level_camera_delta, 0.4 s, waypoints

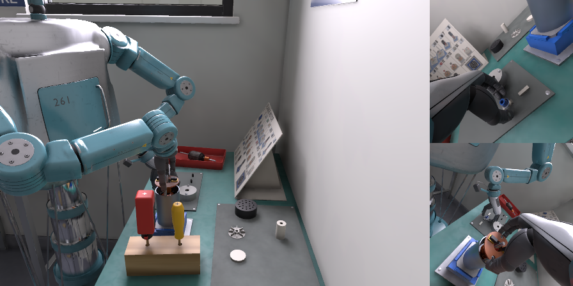R -133 433 773, 1 100 1, 6 -1 100, 65, tips 15 7 124, 24 87 125, 7 88 125. L -179 600 988, 0 100 0, -100 0 5, 36, tips 15 -21 124, 24 -72 125, 7 -72 126. Base. Camera 619, 1 38 93, 100 -1 0

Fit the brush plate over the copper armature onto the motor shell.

R500502500500500500485t500508500i500496500m500497499 L500500500500500500501t500500500i500500500m500500500 B500500500
